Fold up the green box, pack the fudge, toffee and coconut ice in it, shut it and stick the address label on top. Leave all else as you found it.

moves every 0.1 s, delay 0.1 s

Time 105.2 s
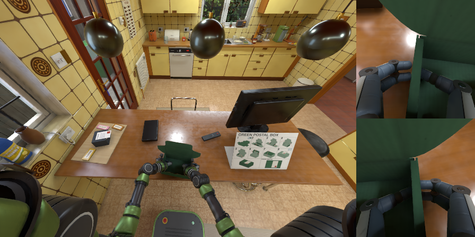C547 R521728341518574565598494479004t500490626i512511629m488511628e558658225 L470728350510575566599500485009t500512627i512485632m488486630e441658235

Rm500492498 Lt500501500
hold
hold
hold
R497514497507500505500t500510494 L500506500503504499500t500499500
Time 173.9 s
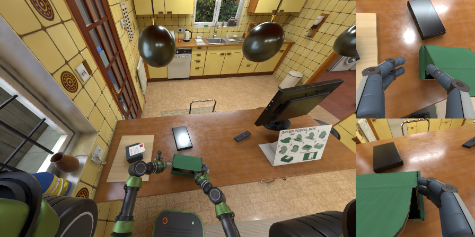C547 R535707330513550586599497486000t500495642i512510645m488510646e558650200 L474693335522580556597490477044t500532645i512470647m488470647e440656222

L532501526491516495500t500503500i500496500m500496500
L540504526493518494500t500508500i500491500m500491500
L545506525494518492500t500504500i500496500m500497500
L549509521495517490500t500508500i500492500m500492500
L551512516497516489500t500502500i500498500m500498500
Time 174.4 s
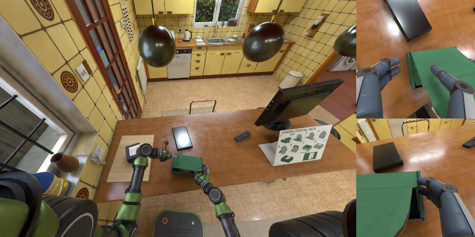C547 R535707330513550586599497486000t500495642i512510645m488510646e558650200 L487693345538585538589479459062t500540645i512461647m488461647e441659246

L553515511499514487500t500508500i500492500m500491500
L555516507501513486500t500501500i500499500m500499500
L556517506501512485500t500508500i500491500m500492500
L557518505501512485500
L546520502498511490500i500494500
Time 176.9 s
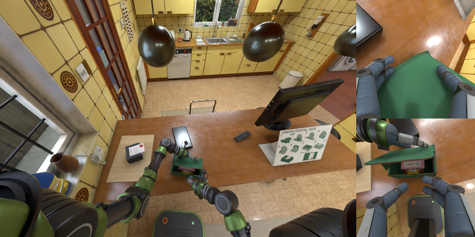C547 R520683303489583555598517493028t500477645i512522646m488522647e565643188 L521708348565575512563456436086t500552646i512449647m488449646e449656272

R480480513481497509500
R480480515481497509500t500498500m500502500
R480480516480497509500i500501500
R484483513484497507500
hold
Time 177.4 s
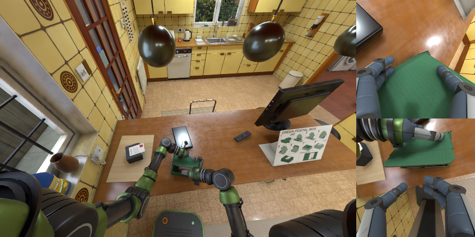C547 R511675308476592530596528492032t500475645i512524647m488524647e558654209 L521708348565575512563456436086t500552645i512449647m488449647e449656272

R496495502
R498498499499500501500
hold
hold
hold
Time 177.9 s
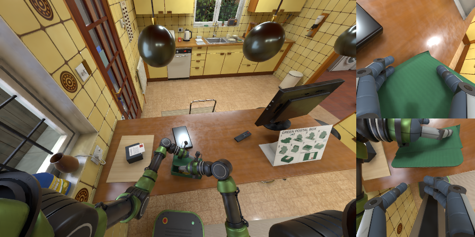C548 R509673310472594521595530491033t500474645i512524647m488525647e556656217 L521708348565575512563456436086t500552646i512449647m488449647e449656272

R499500502499500500500
R498502513495500501500
R496505524491499501500 L499499499
R496514527491499501500 L498500499
R497522521493500501500 L497500499500499500500
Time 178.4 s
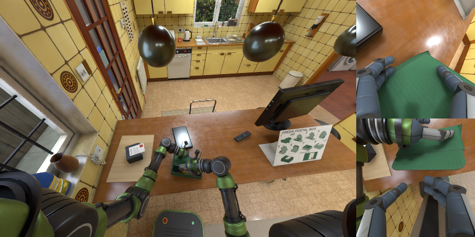C547 R508674313471594517595531490033t500474645i512524647m488525647e554658223 L521708348565575512563456436086t500552646i512449647m488449647e449656272

R497528503497500500500
R496530486501500500500
R496532476
R497533474
R497535477
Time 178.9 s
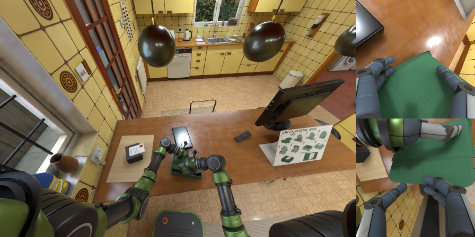C548 R507684314471595513594531489033t500474645i512524646m488525647e555658223 L521708347565575512564456437086t500552646i512449647m488449647e449656270

R497536480501500500500
R497538482506500499500i500502501
R497538482512500498500 Lm500501499
R498534484515500498500i500502501
R499529488515500498500
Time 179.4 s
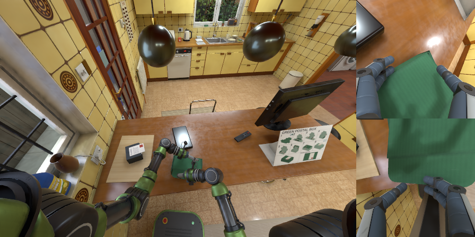C548 R506699307471594518595531491033t500474645i512524646m488525647e558654211 L521708347565575512564456437086t500552646i512449647m488449647e449656271

R499525491514500498500
R499523494514500498500i500502501
R499521495517500498500 Lm500500501
R499520495520500498500
R499519495523500497500i500502500
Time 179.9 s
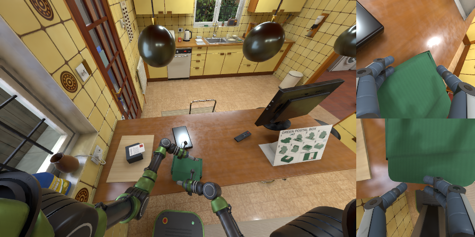C547 R505710304474589537596529497033t500474645i512524647m488525647e565650203 L521708348565575512564456437086t500552646i512449647m488449646e449656271

R500519497524500497500
R500519499524500497500
R501519502524500497500 Lm500501500
R501518504524501496500
R501516506524501496500
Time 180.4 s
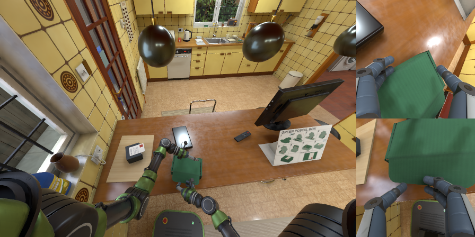C547 R505716304477573564597525506033t500474645i512523646m488525647e574647200 L521708348565575512564456437086t500552646i512449647m488448647e449656272

R501513507522501496500i500504502
R501511507521500497500i500505502 Lm500502500
R501505507518500497500 Lm500503500
R501496507515500498500i500507503 Lm500504500
R500486508511501499500 Lm500505500
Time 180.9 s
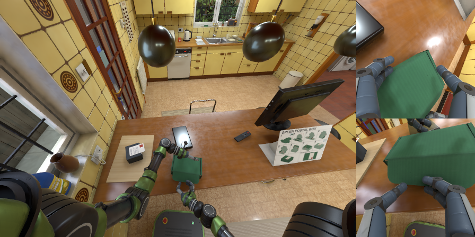C547 R506721306481551584598517512031t500474645i512522645m488524646e579648206 L521708348565575512563456436087t500552646i512449647m488446647e449656272

R498479508i500508503 Lm500507500
R497474510 Lm500510500
R497472511i500508502 Lm500512501
R498471513i500509502 Lm500513501
R498472515 Lm500515501
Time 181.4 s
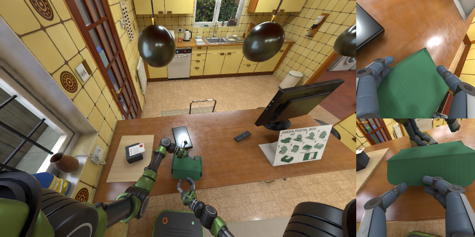C547 R507714309483544588598514513032t500474645i512523646m488525646e580647204 L521708349565575513563457436089t500552646i512449647m488442646e449656272

R499475517500499501500 Lm500516501
R499480518498499501500 Lm500516501
R500485517495499501500i500508502 Lm500516500
R500489516490499502500 Lm500515500
R501492515486500503500i500505501m500499500
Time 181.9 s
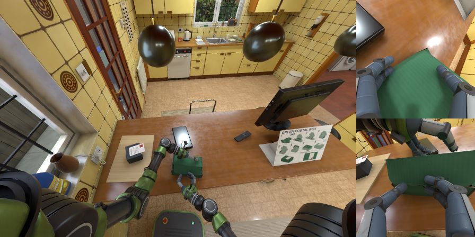C547 R507706314482545587598515513035t500474645i512527647m488525647e575647201 L521708348565575513563456436086t500552646i512449647m488448646e449656272

R501495514481500503500i500503501
R501497511482500502500i500502501
R501499508487500502500i500501501 Lm500510500
R501500504493500501500i500500501 Lm500509500
hold
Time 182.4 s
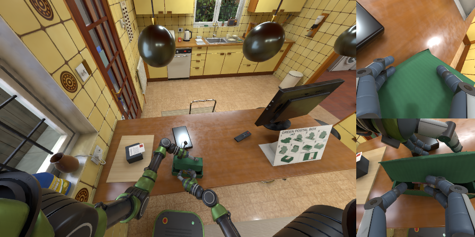C548 R508704319480561576598520509035t500474645i512528647m488525647e568649201 L521708348565575512563456436085t500552646i512449647m488451647e449656272

Ri500500501 Lm500508500
Ri500501500
R499499501498499500500i500501500 L500499497499500501500m500507500
R502501501493496501500i500500499 L501499497500500503500
R506503500487494502500 L502500496501501506500m500506500
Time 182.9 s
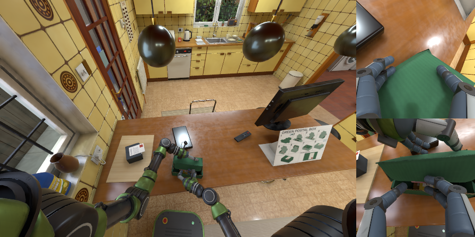C547 R508704319480564574598520509034t500474645i512526647m488525647e567650201 L521708348564576512564456436085t500552646i512449647m488451647e449656272

R507506499482495503500 L502501496502502508500
R505508498481497502500i500502501 L502502495502505509500
R502509498482498502500i500504502 L501502495502506509500m500505501
R501510498485499501500i500505502 L501502495502507509500
R500510497489500501500i500506502 L501502495502507508500m500504500
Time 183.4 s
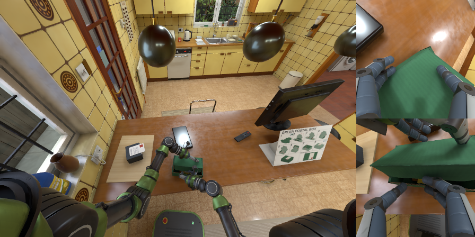C547 R510708318474578557596525509031t500474645i512521645m488525647e560652204 L521709347557581511564465432085t500552645i512449647m488452647e450655272

R500510496493500501500i500507502 L501502495502507507500m500503500
R500509496i500507502 L500502495502507507500
R500507496498500500500i500507502 L500502495502506507500m500502500
Ri500507502 L500502496501505505500
R500501497 Lm500501500
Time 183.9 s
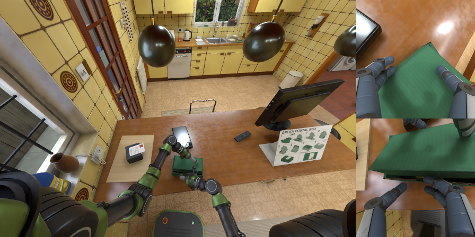C548 R510712316474582551596527507033t500474645i512524647m488525647e559653206 L522710346550586509561473425085t500552645i512449647m488451647e452655274

R499499494 L499502497501503503500
R500497489 L499502497502503505500
R508494486499500499500 L500504495503505507500m500500499
R518491486499501499500 L500504495504506509500
R526490487498501498500i500498499 L500505495505507510500t500499500m500499499
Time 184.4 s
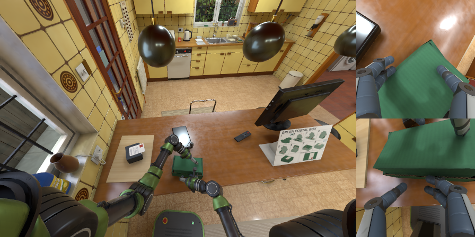C548 R511711313474582550596526506035t500474645i512529648m488525647e559652204 L522711345545589509559478422085t500552645i512449647m488452647e453654275

R529489487498502498500i500496499 L500505495506507511500
R530489488498502497500 L500506495507506511500m500498500
R530489487i500497499 L500506496507504510500
R530489488498501497500 L500505496507503509500
R529490488498501497500 L500504497507502508500
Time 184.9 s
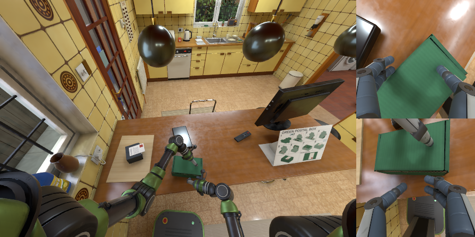C547 R523707308477584549597524504033t500474645i512525647m488525647e552649197 L522713344533593513555492417085t500552645i512449647m488450646e455654275

R521492491
L499503498
L499503498502500502500
hold
Lt500499501
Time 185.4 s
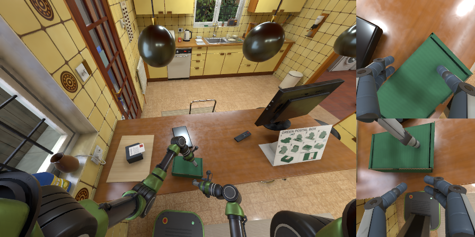C547 R530705305480586548598522503033t500474645i512525647m488525647e544648195 L522713344529594517554499416086t500552645i512449647m488450646e456654274

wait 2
R504498496499502496500 L498496499501500497500
R508497492498503493500 L496488500502499495500m500501500
R513496487496505489500 L488480506501495497500t500495500i500503500m500504501
R516495484496505486500 L477476513499489502500t500491500i500507500m500508501
R516495483496505486500 L465479520496482511500t500499499i500502499m500504500
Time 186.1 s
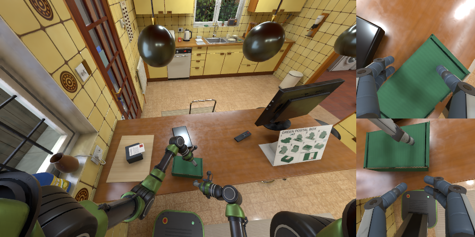C548 R532704303486588546599516500033t500474645i512525647m488525647e545646193 L520710345532593518555498417084t500551646i512450647m488450646e454655272

R514495486497505488500 L456485524493476517500t500499500i500502500m500503500
R509496491498504492500 L452490526492472522500t500493500i500506500m500507500
R505497495 L450493526491471523500t500495500i500505500m500505500
R502499498 L448496524491470524500t500496500i500505500
L448497523492470525500t500495500i500505500m500505500
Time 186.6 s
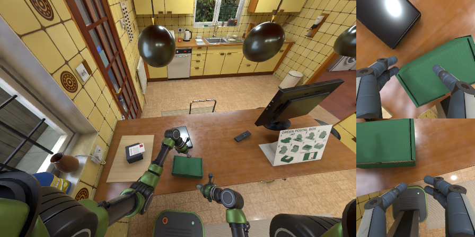C547 R537703299502590543600501493033t500474645i512525647m488525647e548643188 L503705354505599516578506438067t500542646i512457647m488459647e454654277

L447499520494471526500i500505500m500504500
L446499518495472527500t500495500i500505500m500505500
L445500517495473528500t500495500i500505500m500505500
L445501517496473528500t500495500i500505500m500505500
L444502516497474529500t500495500i500505500m500505500
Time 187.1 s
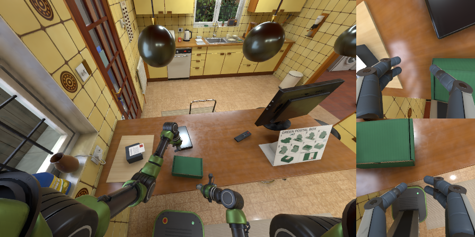C547 R538703298503590543600500493033t500474645i512525647m488525647e548643188 L481704363466594500590533472056t500537646i512463647m488465647e455650286

L443501515499474530500t500494500i500505500m500505500
L442500514501475530500t500494500i500505500m500505500
L443500514502476530500t500494500i500505500m500506500
L445499513503479529500t500495500i500505500m500506500
L449498512504482528500t500495500i500505500m500505500
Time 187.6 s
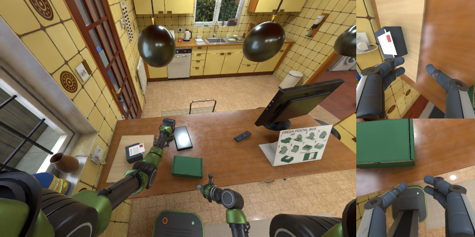C548 R538703298503590543600500493033t500474645i512525647m488525647e548643187 L457705369434573479574567502041t500529646i512470647m488472647e456643297

L457498509505486523500i500505500
L467498507504490518500t500496499i500503499m500503499
L480498503503495511500t500499500i500503500m500501500
hold
L496499499t500501500
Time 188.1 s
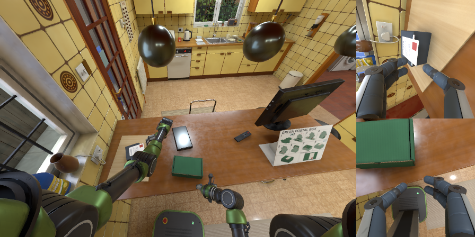C548 R538703298503590543600500493033t500474645i512525647m488525647e548643187 L440704372421551467548586518029t500523645i512476646m488477646e456637306

hold
hold
hold
L490507498
L481513497
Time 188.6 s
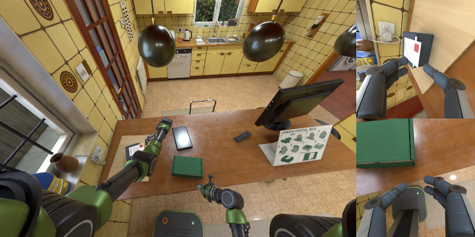C548 R538703298503590543600500493033t500474645i512525647m488525647e548643187 L439704373420550468546587519030t500524645i512477647m488477647e456637307

L475516495
L476515494
L479513493
L482511493
L488507494
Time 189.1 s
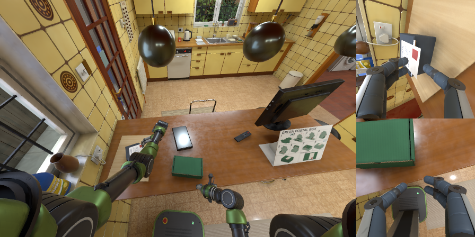C548 R538703298503590543600500493033t500474645i512525647m488525647e548643187 L430710371420550467546587519030t500524645i512477647m488477647e452638305

hold
hold
Lt500496500i500504500m500505500
Lt500495500i500505500
Lt500495500i500505500m500506500
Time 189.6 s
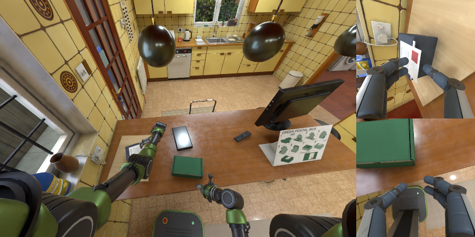C548 R538703298503590543600500493033t500474645i512525647m488525647e548643187 L428711370420550468547587519026t500522645i512479647m488479647e451639304

Lt500495500i500505500m500506500
Lt500495500i500505500m500506500
Lt500495500i500505500m500506500
Lt500495500i500505500m500506500
Lt500495500i500505500m500506500
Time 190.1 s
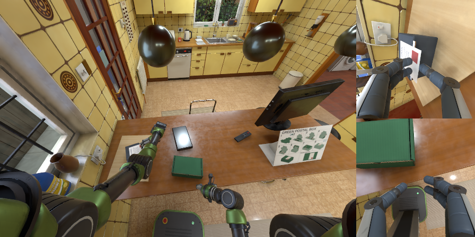C548 R538703298503590543600500493033t500474645i512525647m488525647e548643187 L428711370420550468547587519011t500515645i512486647m488487647e451639304

Lt500495500i500505500m500506500
Lt500495500i500505500m500506500
Lt500495500i500505500
Lt500497500i500503500m500502499
Lt500496498i500502499m500505498
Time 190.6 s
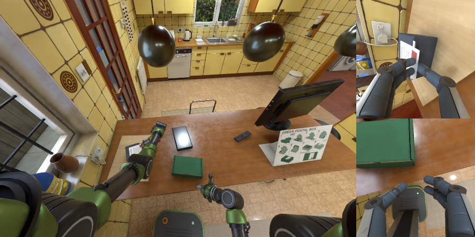C548 R537703298503590543600500493033t500474645i512525647m488525647e548643187 L428711370420550468547587519001t500510646i512492647m488492648e451639304

Lt500493496i500505497m500508496
Lt500491495i500506496m500509495
Lt500492496i500506497m500509496
hold
hold
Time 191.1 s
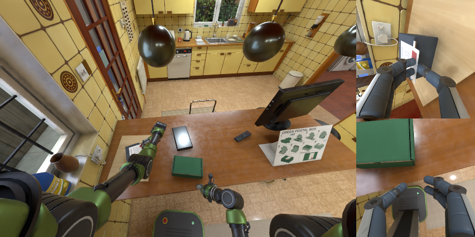C548 R538703298503590543600500493033t500474645i512525647m488525647e548643188 L428711370420550468546587519000t500508645i512492646m488493647e451639304

L500497500
L501494500
L502489500
L503484500
L507476502
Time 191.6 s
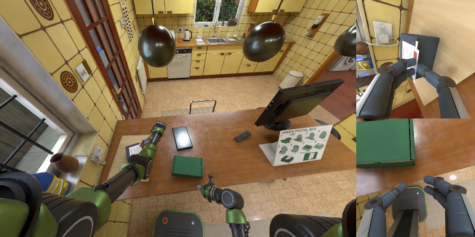C548 R538703298503590543600500493033t500474645i512525647m488525647e549643187 L428709370420550468546587519000t500508645i512493646m488493647e451640304

L511468504
L514460505
L516454505
L514451504
L510449503
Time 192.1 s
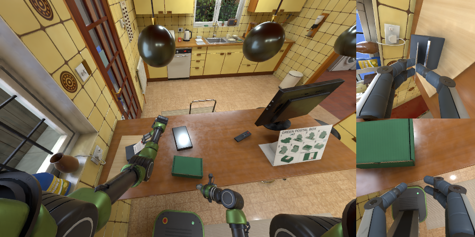C548 R537703298503590543600500493033t500474645i512525647m488525647e548643187 L433695372420550468547586519000t500507644i512493646m488494646e452640302

L505448501
L502450500
L501463499
hold
hold
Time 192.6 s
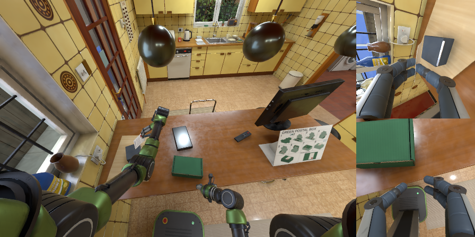C548 R538703298503590543600500493033t500474645i512525647m488525647e548643187 L435676373420551468547586519000t500507644i512493646m488494646e453640303

hold
hold
hold
R499498506499499500500
R497497515498498500500m500499500
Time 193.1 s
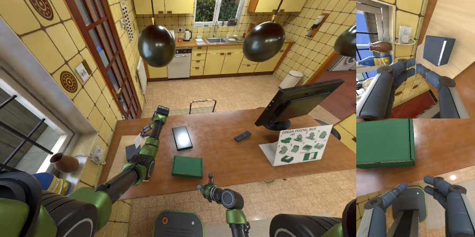C548 R538703298503590543600500493033t500474645i512525647m488525647e548643187 L435675373420550468547587519000t500507644i512493646m488494646e453640303

R495496528497498500500
R493495540496497500500 L501500499500501500500
R491494554495497500500 L508500496501506500500
R489491565493496499500 L517502492502512501500
R489490571492497499500t500503499i500497499m500497499 L529503487503521501500
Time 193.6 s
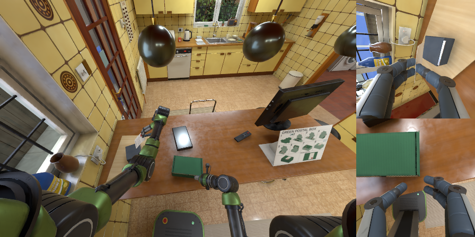C548 R535701313501593538600500497033t500474645i512525647m488524647e551651201 L436676372419550471547586518000t500507644i512493646m488494646e454640303

R488488574492497499500t500501500i500499500m500499500 L539504482503529502500t500495498i500506497m500506497
R488488575491498499500t500503500i500498500m500497500 L547504478503535502500
R488488574491499498500t500500501i500500501m500501501 L552505475502538502500
R489488570492500498500t500502500i500498500m500498500 L553505473501539502500
R489488564493500499500t500499500i500500501m500501500 L554505473500540502500
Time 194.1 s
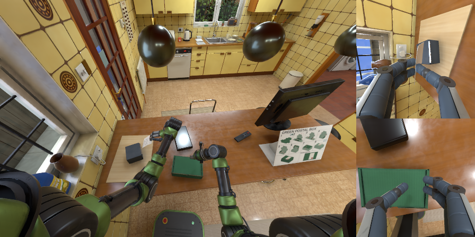C548 R530698343502597526600498500029t500476645i512523647m488522647e551659239 L453677366413549510549587500000t500507644i512493646m488494646e457649285

R490490552494500499500i500501500 L554504473499540502500
R493492540495500500500i500501500 L554504473499540502500
R495494528497500500500m500501500 L555504472499540502500
R497495519498500500500 L555505472499540502500
R498497511 L555505471499540502500
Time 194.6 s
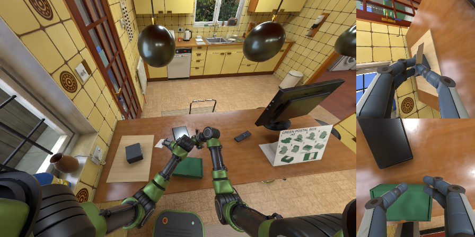C548 R528695361503598518600497500030t500476645i512523647m488523647e550655265 L476679356431547555539588473000t500507644i512493646m488494646e456656266

L555505471500540501500
R499499501 L555506471500540501500
L555507470499540501500
L555508470498539501500
L553509470498538500500
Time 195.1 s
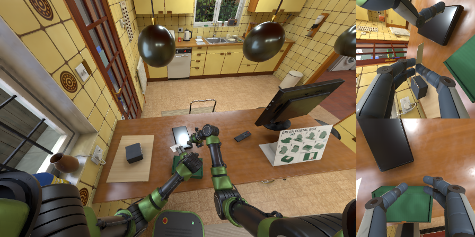C548 R527694364503598518600497500030t500476645i512523647m488523647e549654269 L500682346470547583516588456000t500507644i512493646m488494646e449659254

L545509474497532500500
L535508478497526500500
L526506483498518500500
L518504488498513499500
L511502492499508499500
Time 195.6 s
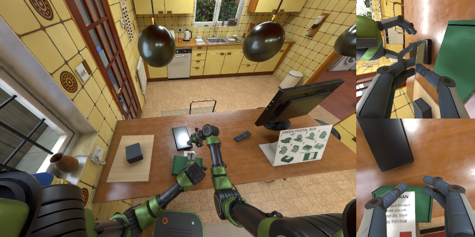C548 R527694364503598518600497500030t500476645i512523647m488523647e549654269 L517686337504550587497587451000t500507644i512493646m488494646e445659249

hold
hold
hold
L499500499
hold
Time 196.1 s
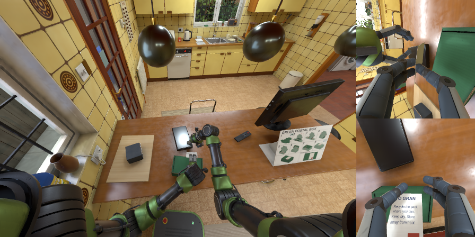C548 R527694364503598518600497500030t500476645i512523647m488523647e549654269 L519686335509550586495586450000t500507644i512493646m488494646e444659249

L499502497
L499506494500499500500
L499510490
L499512488500499500500
L499512487500499500500
